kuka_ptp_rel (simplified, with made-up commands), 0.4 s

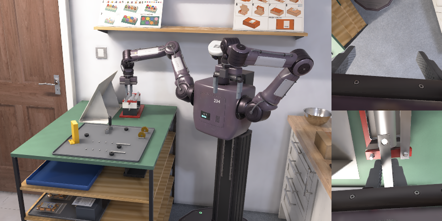R joints 27 142 -65 84 -70 47 12, 106 -699 164, 0 0 -100, -65 76 0, 17. L joints 8 147 29 111 82 115 -62, 259 164 384, 0 0 -100, 0 100 0, 110. Torso joints 631. Base. Camera 1447 940 779, -68 -66 -33, -70 72 2

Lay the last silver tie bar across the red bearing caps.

R: PTP_REL {A1 -7.75, A2 -6.94, A3 -9.65, A4 -19.84, A5 3.10, A6 10.81, A7 -12.80}
R: GRIP(0.2)
L: PTP_REL {A1 0.02, A2 -0.08, A3 -0.07, A4 0.03, A5 0.03, A6 0.06, A7 -0.01}
